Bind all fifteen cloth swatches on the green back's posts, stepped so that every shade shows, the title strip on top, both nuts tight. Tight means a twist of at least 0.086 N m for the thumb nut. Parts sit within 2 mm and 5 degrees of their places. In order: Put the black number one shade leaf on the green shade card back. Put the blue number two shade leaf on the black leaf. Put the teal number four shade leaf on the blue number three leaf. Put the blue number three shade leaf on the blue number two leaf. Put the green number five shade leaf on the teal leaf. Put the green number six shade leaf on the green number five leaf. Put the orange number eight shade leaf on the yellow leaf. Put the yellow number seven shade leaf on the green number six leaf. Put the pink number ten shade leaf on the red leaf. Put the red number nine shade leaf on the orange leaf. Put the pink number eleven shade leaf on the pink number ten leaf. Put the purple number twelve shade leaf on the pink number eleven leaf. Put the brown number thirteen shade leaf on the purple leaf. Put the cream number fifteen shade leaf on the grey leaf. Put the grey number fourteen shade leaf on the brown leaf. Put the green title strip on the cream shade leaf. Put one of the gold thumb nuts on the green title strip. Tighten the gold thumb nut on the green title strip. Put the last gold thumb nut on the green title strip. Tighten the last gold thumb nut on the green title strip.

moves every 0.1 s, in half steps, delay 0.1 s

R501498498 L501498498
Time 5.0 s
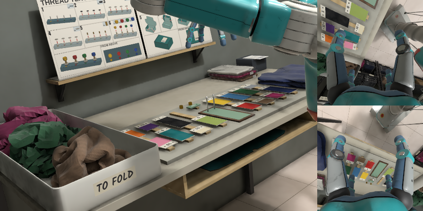C516 R611547571500600500405499468126t500427623i572500623m500572623r428500623e684503578 L531534536500600499595500532126t500573623i573500623m500427623r427500623e496493474

B503500504
B509500513
B517501528
R497498500 L498498499 B526502543
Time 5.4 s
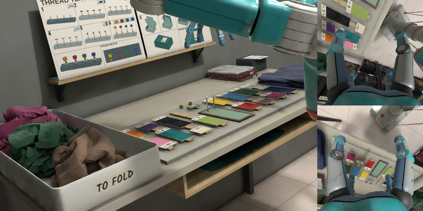C516 R607547574499600500407499464126t500427623i572500623m500572623r428500623e678503583 L528534535500600499593501536126t500573623i573500623m500427623r427500623e495493473

L496498499 B534503551
B541505558
R497498500 B546506563
L498498499 B549508562
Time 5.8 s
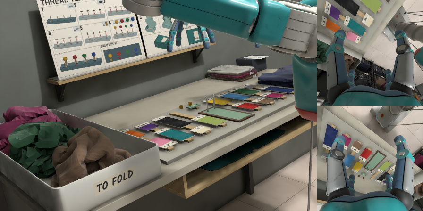C516 R581547582500600499416499446126t500427623i572500623m500572623r428500623e649503606 L512534528500600499584501554126t500573623i573500623m500427623r427500623e492493460

B549510556
B548511552
R503498500 B546513547
B540515540
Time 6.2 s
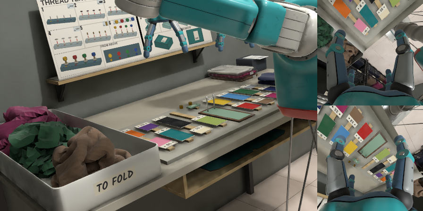C516 R549547588500600499430499428126t500427623i572500623m500572623r428500623e611503626 L494534520500600499570500571126t500573623i573500623m500427623r427500623e490493449

B535516531
B528518519
B521519507
L504496498 B512520494
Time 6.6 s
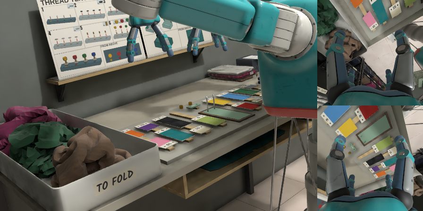C516 R530547588500600499440500420126t500427623i572500623m500572623r428500623e586503634 L484535514501600499560500580126t500573623i573500623m500427623r427500623e490493442

hold
hold
R504496498
hold
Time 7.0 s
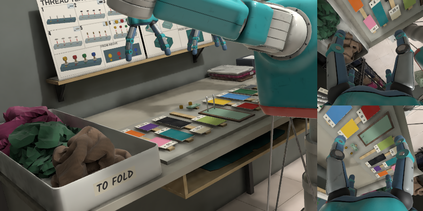C516 R533547590500600499437499422126t500427623i572500623m500572623r428500623e591503635 L484534518500600499563501578126t500573623i573500623m500427623r427500623e487493447

hold
hold
hold
hold
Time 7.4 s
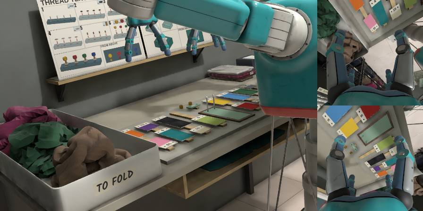C516 R533547590500600499438499421126t500427623i572500623m500572623r428500623e590503635 L484534517500600499562500578126t500573623i573500623m500427623r427500623e488493446

hold
hold
Li501500500r499500500 B500500500
Li507500497r493500497
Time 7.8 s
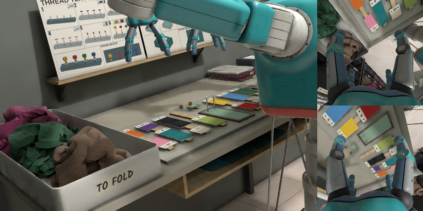C516 R532547590500600499438499421126t500427623i572500623m500572623r428500623e590503634 L484535517501600499562500578126t500573623i573500623m500427623r427500623e489493445

Li513500493r487500493
R502498501 L500498503i519500488r481500488
R501500506
L502496501i512500491r488500491
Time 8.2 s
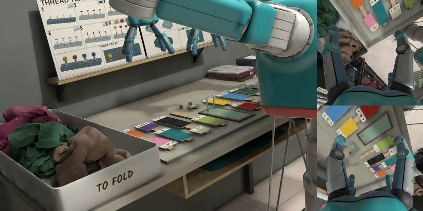C516 R532547590500600499438499421126t500427623i572500623m500572623r428500623e590503635 L484535517501600499562500578126t500573623i590500614m500427623r410500614e488493446

hold
R503496497 Li504500497r496500497
L501498498
R498498499i501500499r499500499
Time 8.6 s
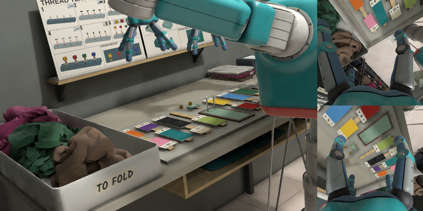C516 R533547590500600499438499421126t500427623i572500623m500572623r428500623e590503635 L484534517500600499562500578126t500573623i597500608m500427623r404500608e488493446

Ri507500497r493500497 L503498497
R501496496i512500494r488500494 L502498494
Ri519500489r481500489
hold
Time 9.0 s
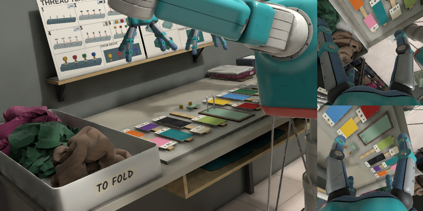C516 R533547590500600499438499422126t500427623i583500618m500572623r417500618e590503635 L484534517500600499562500578126t500573623i596500608m500427623r404500608e488493446

Ri511500492r489500492
Ri507500494r493500494
Ri505500496r495500496
hold
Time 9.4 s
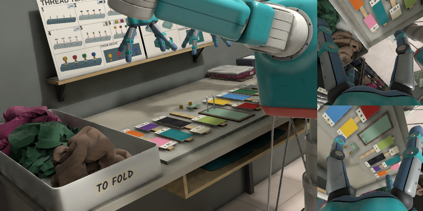C516 R533547590500600499438499421126t500427623i595500610m500572623r405500610e590503635 L484534517500600499562500578126t500573623i596500608m500427623r404500608e488494446

R509502508t500507500m500493500 L501502508t500492500m500508500
R526512525500502500500t500512500m500488500 L501516527502502501500t500488500m500512500
R547522544500504500500t500512500m500489500 L502532551502504501500t500489500m500511500
R562532560500506500500t500509499m500490499 L500544572500504500500t500491499m500511499
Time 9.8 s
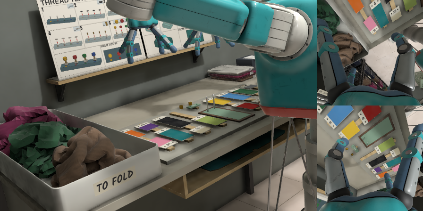C516 R538550595500600500437500422111t500438624i597500608m500562624r403500608e595505640 L484539523500600500564500577111t500562623i596500608m500438624r404500608e486495451

R570538569500506500500t500506500m500490500 L498550584500504500500t500493500m500511500
R573540571501506498500t500505500m500489500 L499554585500506500500t500495500m500511500
R575540570501506498500t500505500m500488500e588518544 L499554585502506501500t500495500m500512500
R575538570500506500500t500506500m500489500e597512539 L499554585502506501500t500494500m500512500
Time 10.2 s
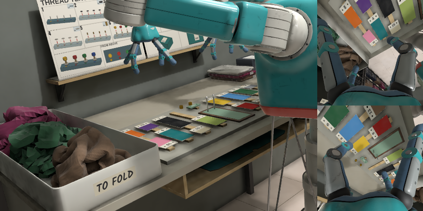C516 R553559611500600500433500426092t500445623i596500608m500550623r404500608e614510652 L484551542500600499567500575091t500555623i596500608m500450623r404500608e481500469

R573538571500506500500t500507500m500489500 L499554585502506501500t500493500m500512500
R573540571500506500500t500508500m500489500 L498554587502506501500t500492500m500511500
R573540571500506500500t500508500m500495500 L498556587500506500500t500492500m500505500
R573538568501506498500t500508500m500495500 L499554585500508500500t500492500m500504500
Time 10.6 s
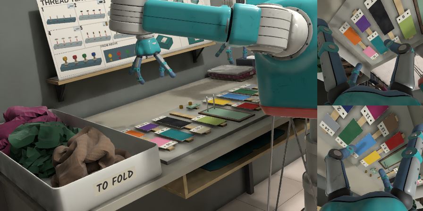C516 R569568627499600500430499429071t500454623i596500608m500538623r404500608e636513657 L483564561500600499570501571070t500546623i596500608m500463623r404500609e481507489

R575538570501506498500t500509500m500497500 L499554585503508500500t500490500
R573538571500506500500t500502500m500495499 L497554586503506500500t500498500m500506499
R572540570500506500500t500506499i498500502m500488497r502500502 L498556584502504501500t500498500m500501500
R573544568500506500500t500502500i499500500m500499500r501500500 L499562580502506501500t500497499m500504499
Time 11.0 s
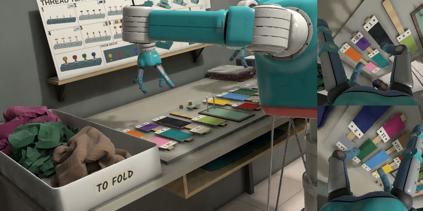C516 R585578643500600500427500432059t500461623i596500609m500533623r404500609e656514656 L483577580501600499573500568060t500539623i596500608m500466623r404500609e486516508

R559554557500506500500t500507499i499500501m500493499r501500501 L500568562502506501500t500491498i498500502m500510497r502500502
R537572536500506500500t500502500i501500499m500505501r499500499 L498576537502504501500t500499500i499500500m500501500r500500499
R519576518501504498500i503500497r497500497 L497574516502504501500t500500501m500496501
R508560506501502498500i502500498r498500498 L498556506i501500499
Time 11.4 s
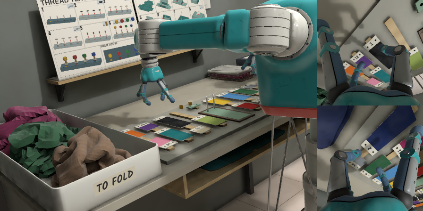C516 R594593652500600500424500435054t500465623i595500610m500532623r405500610e664518655 L482593590500600500576500565053t500535623i594500611m500469622r406500610e493527519

R503534500i502500498r498500498e495510503 L502530501i503500497r497500497
R501516498i503500497r497500497e493504502 L503514497i503500497r497500497
R501504498i503500497r497500497e494500501 L501504498i503500497
R501500498
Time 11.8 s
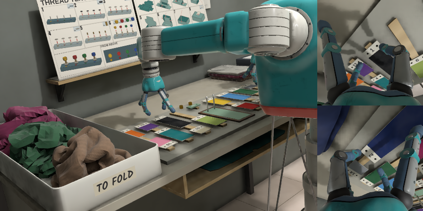C516 R594598652500600500424500435056t500465623i594500610m500535623r406500610e663520655 L482598590500600500576500565058t500536623i593500611m500465623r406500611e494529519

hold
Ri502500498r498500498
hold
hold
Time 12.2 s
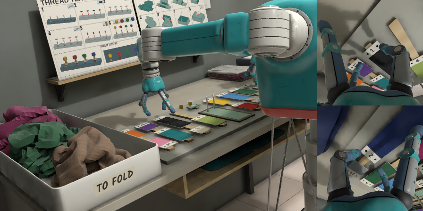C516 R594598652500600500424500435056t500465623i594500610m500535623r406500610e663519655 L482598590500600500576500565058t500536623i593500611m500465623r407500611e494530519

hold
R501494498 L500494497
L501494496e499492502
hold
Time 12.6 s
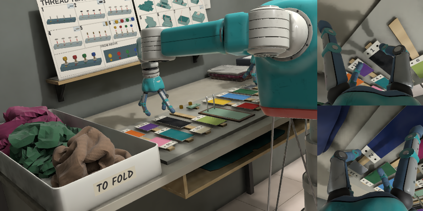C516 R594598652500600500424500435056t500465623i594500611m500535623r406500611e663519655 L482598590500600500576500565058t500536623i593500611m500465623r407500611e493529519

R501498498
hold
hold
hold
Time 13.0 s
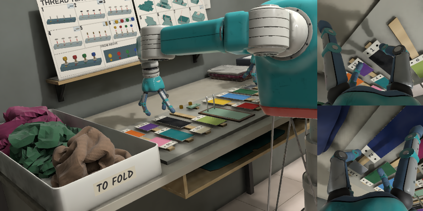C516 R594598652500600500424500435056t500465623i594500611m500535623r406500611e663519655 L482598590500600500576500565058t500536623i593500611m500465623r407500611e493529519

hold
hold
hold
R503510500 L505512504500502500500
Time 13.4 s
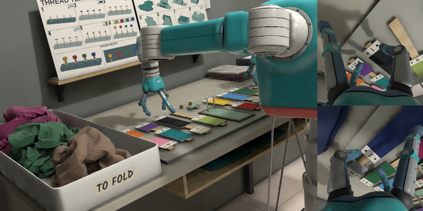C516 R594598652500600500424500435056t500465623i594500611m500535623r406500611e663519655 L482598590500600500576500565058t500536623i593500611m500465623r407500611e493529519

R503522500 L509526508
R503524500 L508526506
R501516498 L502518501
R501506498 L500510497
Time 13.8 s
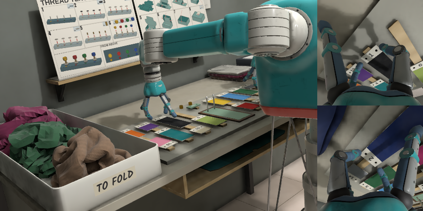C516 R595603652500600500424500435056t500465623i594500611m500535623r406500611e662521655 L483603591500600500577500564058t500536623i593500611m500465623r407500611e495532521

R501502498
L503498500
hold
hold
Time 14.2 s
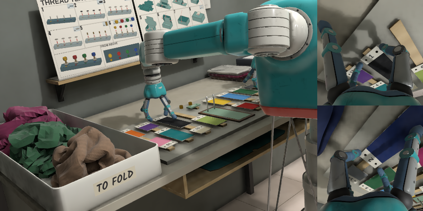C516 R594603652500600500424500435056t500465623i594500611m500535623r406500611e662522656 L483604591500600500577500564058t500536623i593500611m500465623r407500611e495532521

L501496498
hold
hold
R503498500t500508500m500492500 Lt500491500m500508500r497500497
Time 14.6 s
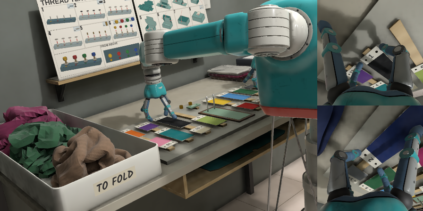C516 R594603652500600500424500435056t500465623i594500611m500535623r406500611e662522656 L483604591500600500577500564058t500536623i593500611m500465623r407500611e495532521

R504498501t500501500m500498500 L501498498t500497499i503500497m500503499
Rt500506499i501500499m500491498r499500499 Lt500493498i502500498m500510498r498500498
Rt500504500i502500498m500495500r498500498 Lt500499500i503500497m500501500r497500497
R501500498 Lt500493499i503500498m500508499r497500498
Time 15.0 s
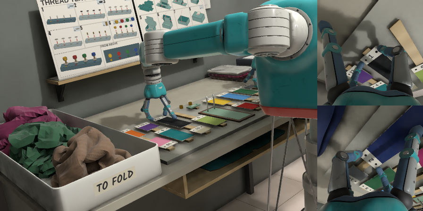C516 R595603652500600500424500435044t500471622i593500611m500528622r407500611e662522655 L483604591500600500577500564045t500529622i592500612m500471622r407500612e495532521

Rt500503501i503500497m500497501r497500497 Lt500493499i501500499m500509498r499500499
Rt500501500m500498500 L501500498t500492498i499500501m500511497r501500501
Rt500507498i502500499m500491497r499500499 Lt500491497i497500503m500512496r503500503
Rt500512495i499500501m500484493r501500501 Li495500504m500513496r505500504
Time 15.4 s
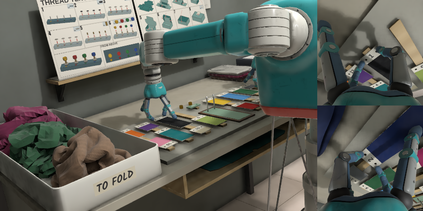C516 R595603652500600500424500435042t500472623i593500611m500527623r407500612e662522655 L483604591500600500577500564042t500527623i592500612m500472623r407500612e495532521

Rt500514494i496500503m500481492r504500503 Lt500490496m500514495
Ri494500504r505500504 Lt500489496i496500503m500516494r504500503
Ri495500504r505500504 Lt500488495i496500503m500517493r504500503
Ri494500504r505500503 L503498500t500487495m500518493r504500503
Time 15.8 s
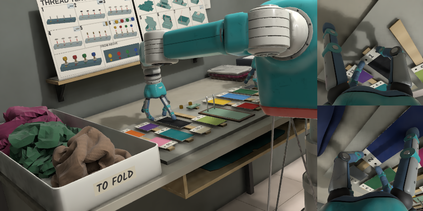C516 R595603652500600500424500435042t500472623i588500615m500527623r412500615e662522655 L483604590500600500577500564042t500527623i588500616m500472622r412500615e495532521

Ri494500504r503500502 L503484500
L507466501
Ri496500503r504500502 L530448504
Ri496500502r504500502 L559444507
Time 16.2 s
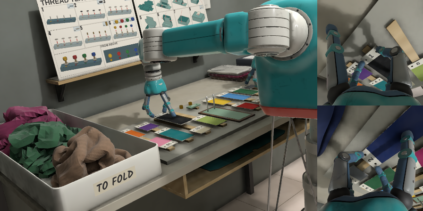C516 R595603652500600500424500435042t500472623i583500619m500527623r415500617e662522655 L486598591500600500577500564042t500527623i586500617m500472623r415500618e494529520

L579448511
Ri500500499r504500502 L589458514
Ri499500500r504500502 L594466515
Ri497500501r504500502 L595470514498500499500
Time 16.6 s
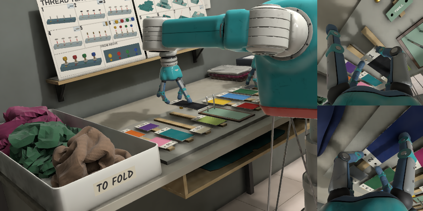C516 R595603652500600500424500435042t500472623i580500619m500527623r421500620e662522655 L504589594500600500577500564042t500527623i586500617m500472623r415500618e496522523

Ri495500502r503500502 L597476515
L597484515
L591492513
Ri499500501r500500499 L581498512
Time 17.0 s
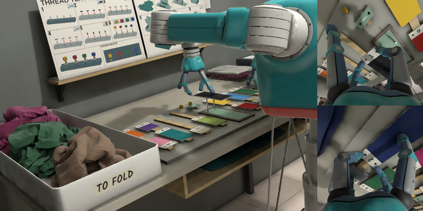C516 R595603652500600500424500435042t500472623i576500621m500527623r423500622e662522655 L525586597500600500577500564042t500527623i586500617m500472623r415500618e503520529

L553506508
L527514505
Rr501500500 L510512500
hold
